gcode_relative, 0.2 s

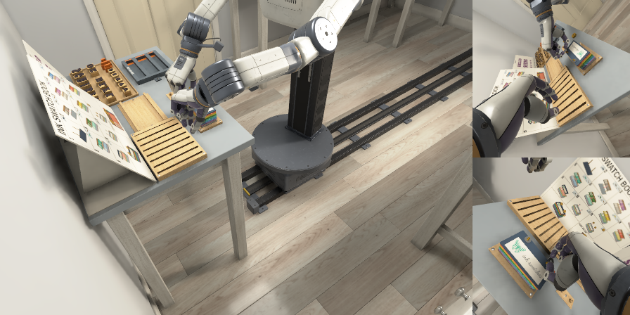R 604 -19 865, 1 -1 -100, 99 12 1, 3, tips 17 33 106, 19 59 108, 7 44 66, -10 42 59, -22 41 53. L 731 169 938, 27 -17 -95, 23 97 -11, 13, tips 15 -33 125, 24 -60 125, 7 -61 126, -10 -40 66, -21 -39 60. Base. Camera 1077 716 1467, -46 -51 -72, -69 72 -6

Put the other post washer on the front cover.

T1 G91 G1 X-0.2 Y0.9 Z-0.3 A0.0 B0.0 C0.0 S0.0
T2 G91 G1 X0.0 Y0.0 Z0.0 A0.0 B0.0 C0.0 S13.6
